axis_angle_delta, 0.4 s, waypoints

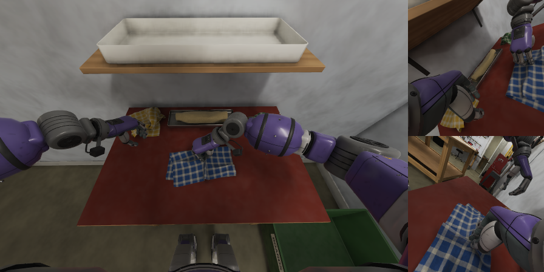R 355 6 46, 0 2 -100, -6 100 2, 0, tips 13 37 124, 22 47 125, 4 48 124, -13 47 122. L 390 248 138, 9 -5 -99, -85 52 -10, 25, tips 15 -27 124, 21 -66 125, 4 -67 125, -13 -67 122. Base. Head 0 54. Camera 96 0 569, 58 0 -81, 0 -100 0

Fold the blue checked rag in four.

right position: 0.0 0.0 0.6; rotation: -0.08 0.97 -0.22 0.1; thumb: 0.4 2.3 -0.9; index: -0.3 -1.1 -0.5; middle: 0.0 -0.5 -0.3; ring: 0.0 0.0 0.0
left position: 0.0 0.0 0.0; gripper: 2.4; thumb: 0.0 0.0 0.0; index: 0.0 0.0 0.0; middle: 0.0 -0.1 0.0; ring: 0.0 0.0 0.0
base: 0.0 0.0 0.0
head: 0.0 -0.1
